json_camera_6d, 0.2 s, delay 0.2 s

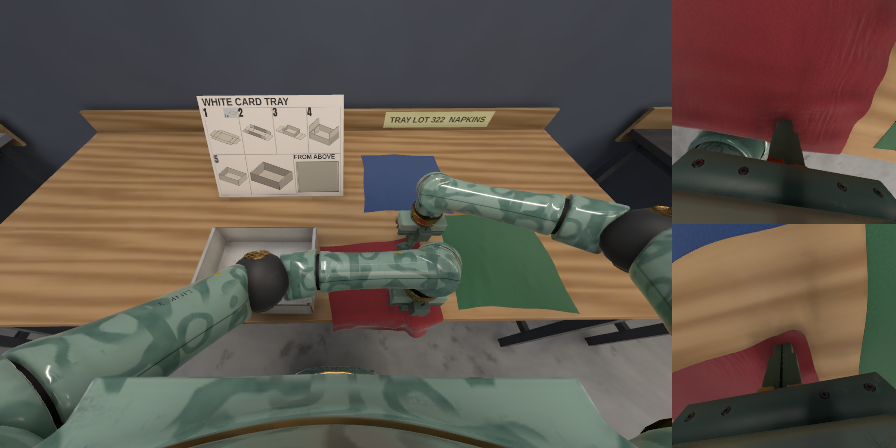R 213 54 648, -1 58 81, 100 1 0, 1. L 165 198 545, -1 59 81, 100 1 0, 0. Base. Head 0 54. Camera 571, 0 -58 -81
{"right": {"position": [0.213, 0.054, 0.648], "rotation": [0.010, -0.812, 0.583, 1.000, 0.013, 0.002], "gripper": 0.001}, "left": {"position": [0.165, 0.198, 0.545], "rotation": [0.005, -0.806, 0.592, 1.000, 0.007, 0.001], "gripper": 0.000}, "base": [0.000, 0.000, 0.000], "head": [0.001, 0.948]}

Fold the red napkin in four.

{"right": {"position": [0.213, 0.028, 0.668], "rotation": [0.010, -0.813, 0.582, 1.000, 0.014, 0.002], "gripper": 0.005}, "left": {"position": [0.164, 0.172, 0.565], "rotation": [0.004, -0.807, 0.591, 1.000, 0.007, 0.003], "gripper": 0.004}, "base": [0.000, 0.000, 0.000], "head": [0.001, 0.948]}
